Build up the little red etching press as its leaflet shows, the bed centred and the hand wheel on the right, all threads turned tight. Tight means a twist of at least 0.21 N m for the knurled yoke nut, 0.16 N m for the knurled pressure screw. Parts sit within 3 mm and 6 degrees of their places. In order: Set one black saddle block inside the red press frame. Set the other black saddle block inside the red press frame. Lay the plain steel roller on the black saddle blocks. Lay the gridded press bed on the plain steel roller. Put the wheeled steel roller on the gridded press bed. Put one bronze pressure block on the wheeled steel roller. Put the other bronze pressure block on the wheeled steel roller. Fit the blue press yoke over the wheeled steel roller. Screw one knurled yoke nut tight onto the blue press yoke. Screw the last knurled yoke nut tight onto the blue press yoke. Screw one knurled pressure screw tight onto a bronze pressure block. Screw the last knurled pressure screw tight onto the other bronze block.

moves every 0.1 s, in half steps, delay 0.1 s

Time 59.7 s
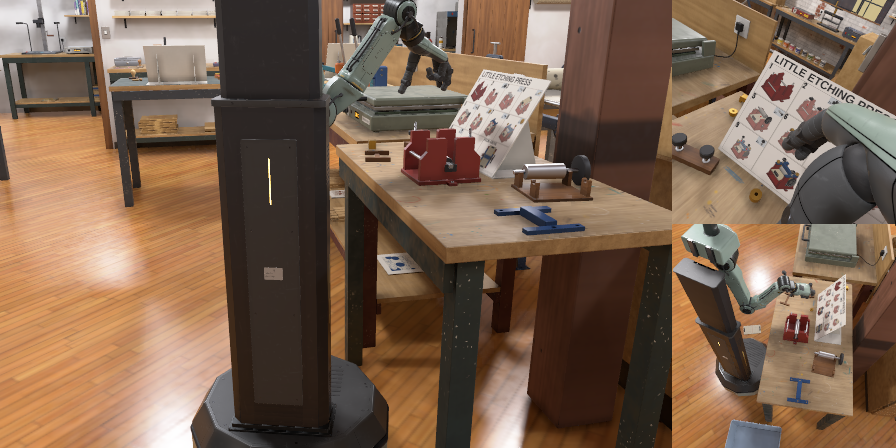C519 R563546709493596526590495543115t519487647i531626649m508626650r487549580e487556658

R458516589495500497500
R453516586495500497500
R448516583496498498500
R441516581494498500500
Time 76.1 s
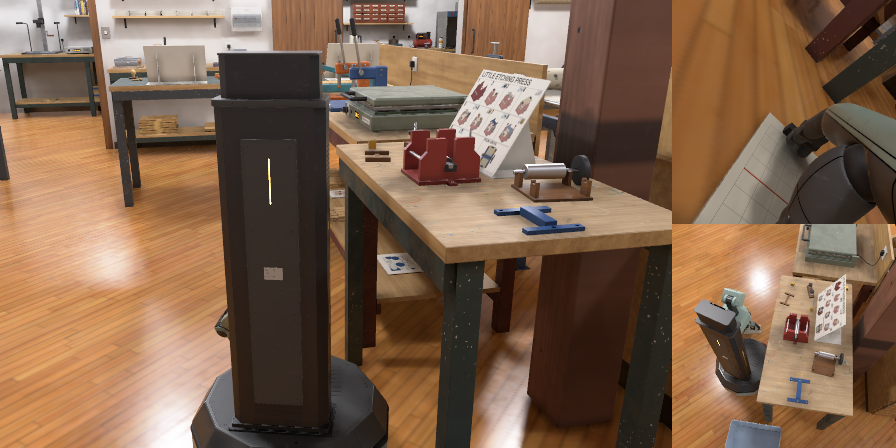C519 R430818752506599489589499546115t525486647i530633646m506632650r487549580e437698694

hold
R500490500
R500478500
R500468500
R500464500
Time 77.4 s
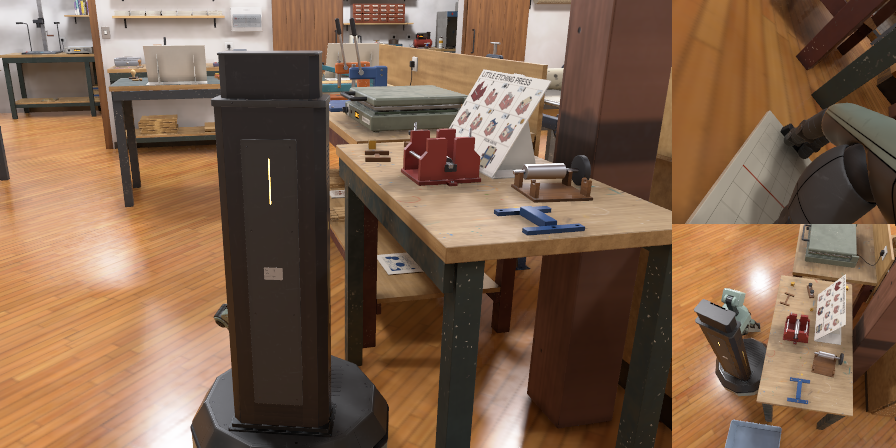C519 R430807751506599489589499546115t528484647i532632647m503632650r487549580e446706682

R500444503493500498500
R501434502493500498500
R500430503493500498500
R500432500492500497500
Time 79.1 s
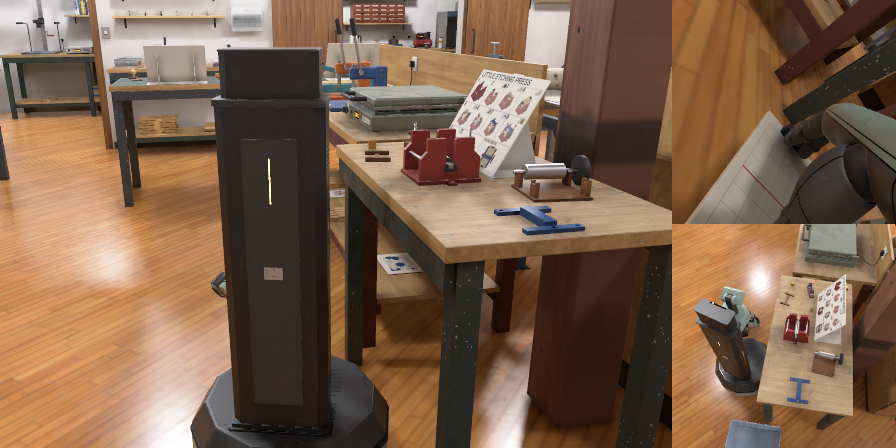C519 R430778751509597480589501546115t528484647i532632647m503632650r487549580e450702678

R501454502e502458499
R500446500e502460499
R500450500t496486494i496506497m502515495e502460499
R500456500t492482492i493506497m504515496e500460500
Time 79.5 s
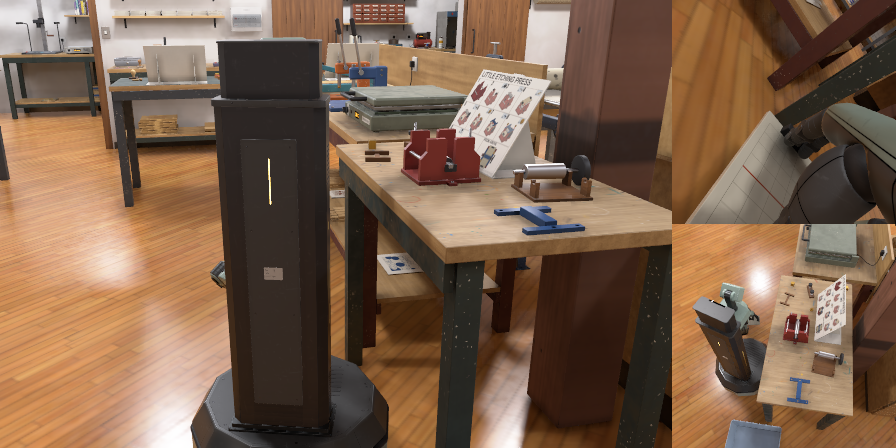C519 R430767752509598480589501546115t527484647i532632647m504632650r487549580e450693678

R500460500t489481490i492506496m506515495e500460500
R500460500t489478487i493506496m504515495e500460500
R500458500t491480488i498506497m501515495e500460500
R500458500t493477486i503506497m497515495e500460500
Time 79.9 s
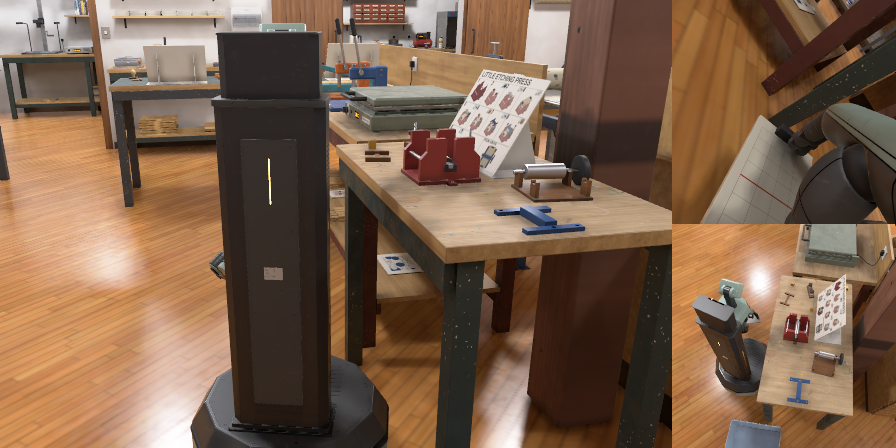C519 R430758752509598480589501546115t513484645i524631647m509633650r487549580e450684678

R500458500e500460500
R500460500e500460500
R500460500e500460500
R500458500e500460500
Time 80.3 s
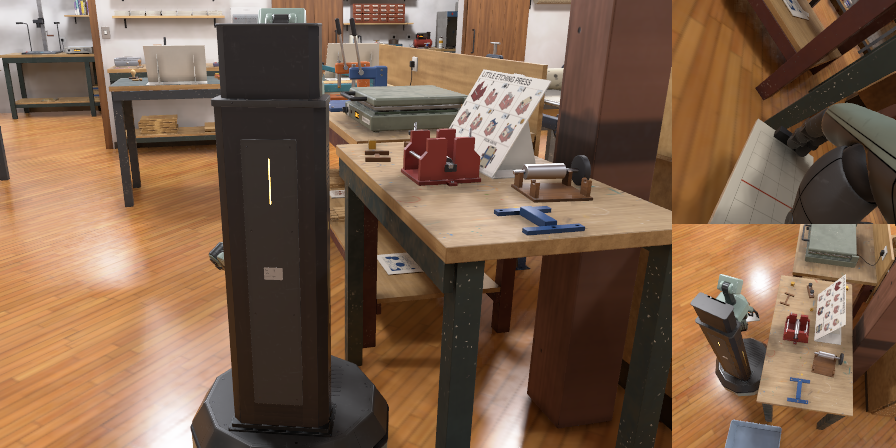C519 R430749752509598480589501546115t509474640i527634645m506642647r487549580e450675678

R499458498t506499501i503512494m499509496e500460500
R500464500t505510508i503510495m499504499e500460500
R500464500t503511507i502508496e500460500
R500514500e497494503
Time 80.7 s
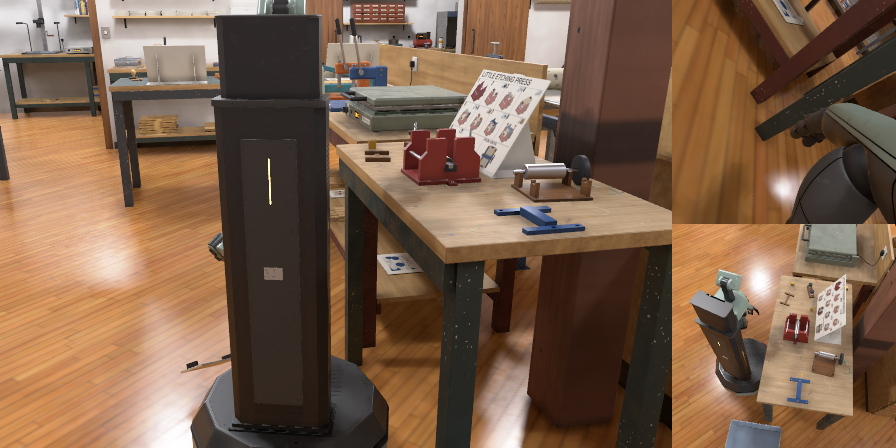C519 R430741752509598480589501546115t514474642i530647639m505651644r487549580e450666678

Ri500501499e500532500
Rt500501501
R498492501i500502499
Ri500505497
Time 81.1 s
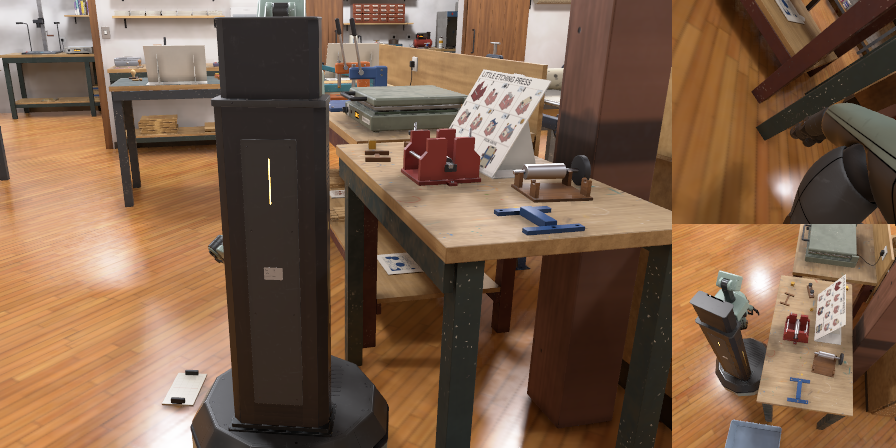C519 R430744752509598480589501546115t514475642i530644640m505651644r487549580e450670678

hold
Ri500501499
R489500499500496503500t506515506i501474512m503471506
R469498501498486504500t506518506i501470512m503468505
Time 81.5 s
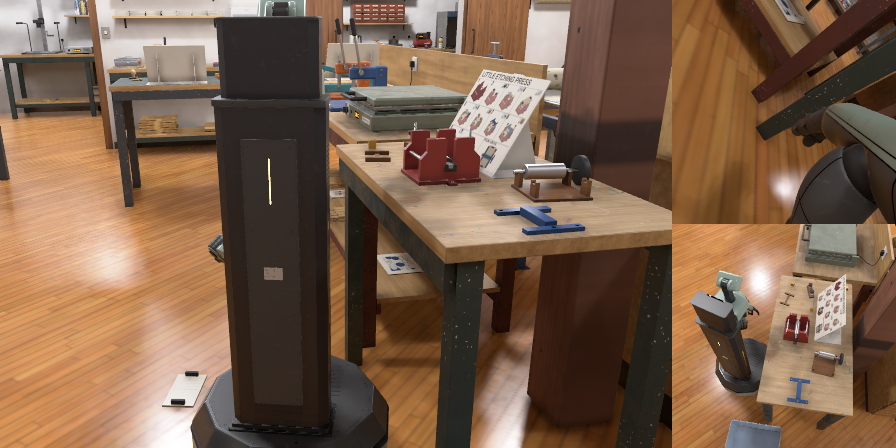C519 R429744751508598480588502547115t515479644i530642642m506643647r487549580e450670678

R444498503498476507500t504519505i501474508m502472503
R422498505498468510500t501514502i500485502m501487501
R405496503496460514500i500489500m500490500
R395494504496454517500t500506500i500489500m500490500
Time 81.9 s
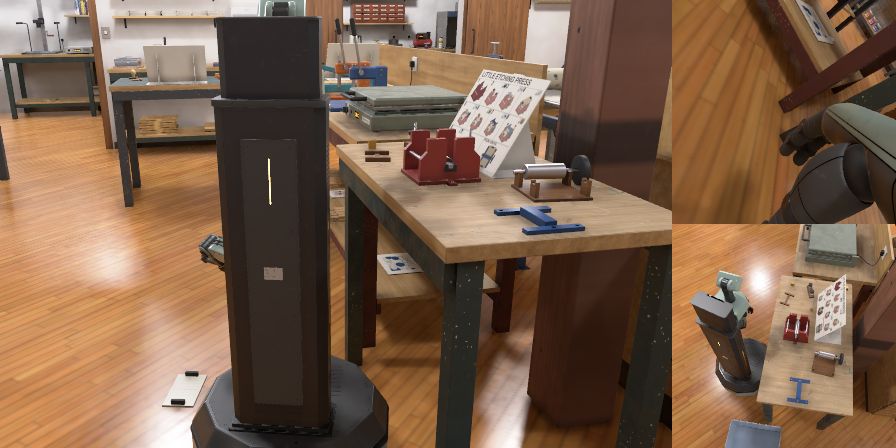C519 R413744752507598479575509566093t519500650i531612650m508613650r487549580e446669678

R390496505496452517500i500490500m500490500
R388496505496452517500t500502498i500490500m500490500
R386496506496452517500t500505499i500490500m500490500
R388496505496452520500t500509500i500489500m500489500
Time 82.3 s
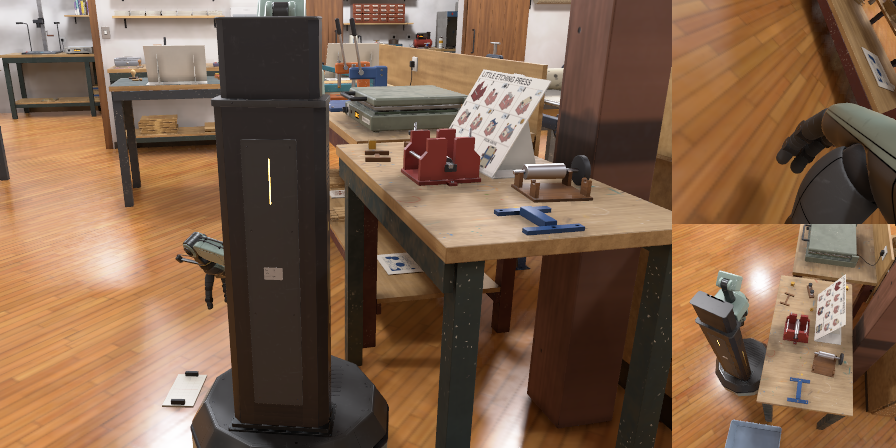C519 R388743753504597478544519588075t519505649i531598650m508600650r487549580e439667680

R390494505496454520500t500510500i500489500m500489500
R399494506496458517500t500511500i500489500m500489500
R415496505496464514500t500511500i500489500m500489500
R436498503499472511500t500511500i500490500m500489500
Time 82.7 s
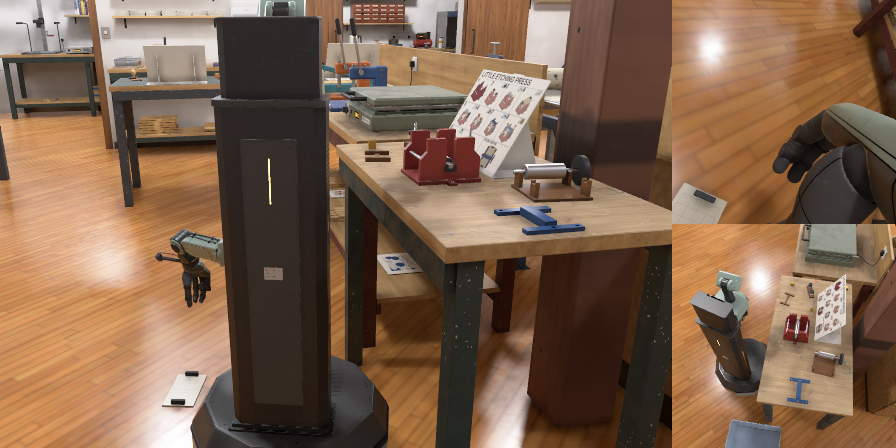C519 R366743754500597474512525596048t519518649i531584650m508585650r487549580e431662685

R459498501499484508500t500511500i500496500m500495500
R483498502500494506500t500511500i500497500m500496500
Rt500503500i499500500m500499500
Rt501506498i499495499m500494498r500500499
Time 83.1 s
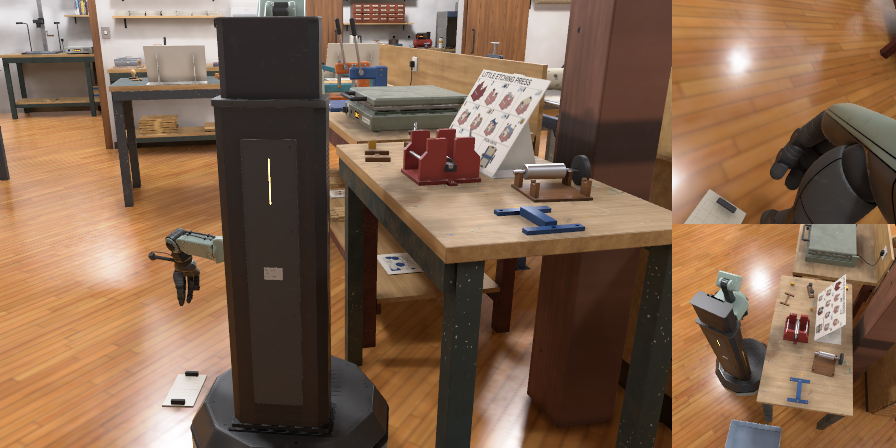C519 R360742755499597474504526597030t519530649i531578650m508579650r487549580e429661686

Rt500501500i500499500m500499500r499500500
R500502500t500504500r500500501
R500508500r500500501e500510500
R500518500t500506499i500497499m500497499r500500499e500522500
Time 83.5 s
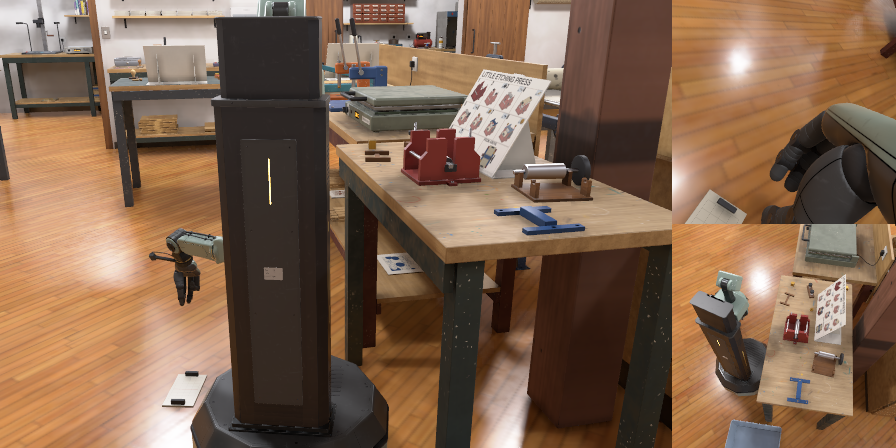C519 R360743755498597474504526597025t520533648i531577650m508577650r487548580e429662686

R502528499t501516496i499492498m500492497r500500496e502530499
R500536500t500500501i500501500m500501500r500499500e500534500
R500544500r500500501e498538501
R500550500t499492502r500500502e497540503
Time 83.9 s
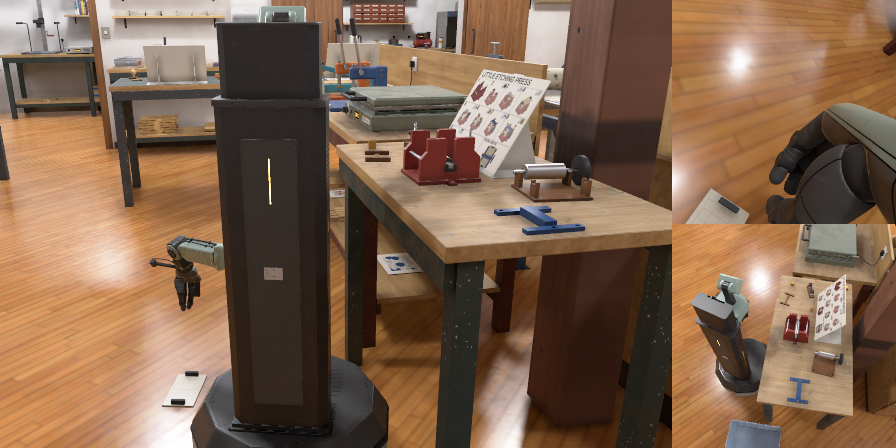C519 R361751755499597474504526597019t520538648i530576649m508576649r486548579e429669686

R500548500i500502501e498540501
R500540500e500540500
R500534500e502540499
R500536500e500540500
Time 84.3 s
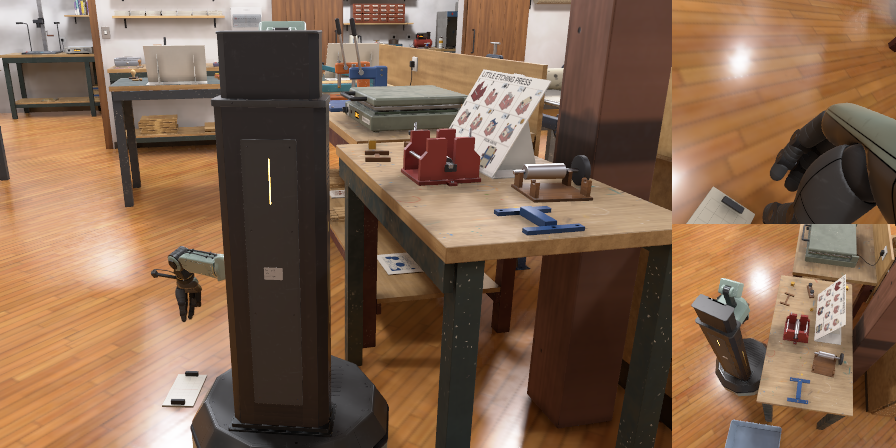C519 R361761755499597474504526597024t519535649i530578650m508577649r486548580e429678686

R500540500e500540500
R500540500e500540500
R500538500e500540500
R500538500e500540500
